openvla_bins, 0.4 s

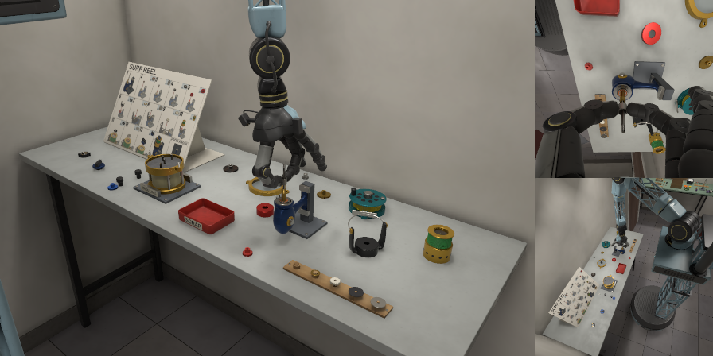R 36 7 1047, 12 92 38, 65 -36 67, 11, tips 0 -20 158, 30 110 168, 0 14 160, -30 110 168. Base. Camera 619, 0 -90 -44

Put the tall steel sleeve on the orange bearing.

128 151 139 129 128 127 0 128 128 128 128 128 128 128 128 128 128 128 128 128 128 128
